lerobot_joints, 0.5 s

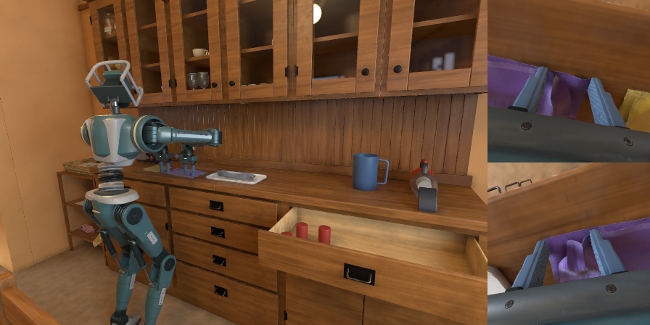R joints 82 39 -95 112 -101 83 -103, 401 -125 205, 1 0 -100, 4 100 0, 53. L joints 81 34 -95 108 80 -83 72, 411 104 203, 0 -1 -100, 5 100 -1, 52. Torso joints 443. Base. Camera -829 -1259 599, 84 50 -20, 51 -86 -3
{"right_j1.pos": 81.7, "right_j2.pos": 38.6, "right_j3.pos": -95.4, "right_j4.pos": 112.5, "right_j5.pos": -100.8, "right_j6.pos": 82.6, "right_j7.pos": -103.0, "right_grip.pos": 48, "left_j1.pos": 81.1, "left_j2.pos": 34.3, "left_j3.pos": -94.6, "left_j4.pos": 108.1, "left_j5.pos": 80.1, "left_j6.pos": -82.9, "left_j7.pos": 71.9, "left_grip.pos": 47, "t1.pos": 442.7, "forward.pos": 0.0, "left.pos": 0.0, "turn_left.pos": 0.0}

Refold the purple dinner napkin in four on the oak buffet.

{"right_j1.pos": 81.7, "right_j2.pos": 39.6, "right_j3.pos": -95.4, "right_j4.pos": 112.8, "right_j5.pos": -100.7, "right_j6.pos": 82.6, "right_j7.pos": -103.6, "right_grip.pos": 48, "left_j1.pos": 81.1, "left_j2.pos": 35.2, "left_j3.pos": -94.5, "left_j4.pos": 108.4, "left_j5.pos": 80.1, "left_j6.pos": -82.9, "left_j7.pos": 71.3, "left_grip.pos": 47, "t1.pos": 442.7, "forward.pos": 0.0, "left.pos": 0.1, "turn_left.pos": 0.0}
